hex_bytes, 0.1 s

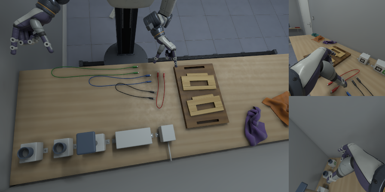R -320 510 305, 12 43 -89, -99 3 -12, 72, tips 15 -12 123, 15 105 124, 6 44 74, -10 40 66, -22 39 60. L 206 732 415, -3 68 -73, -92 27 28, 72, tips 15 12 123, 15 -105 124, 6 -44 74, -10 -41 66, -22 -39 60. Base. Camera 907, 12 95 29, 99 -13 0

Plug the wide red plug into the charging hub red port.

80080080080080080041B80080080080080080080080080080080080080080080079581480C7E97DA71A41D800800800800800800800800800800800800800800800800800800
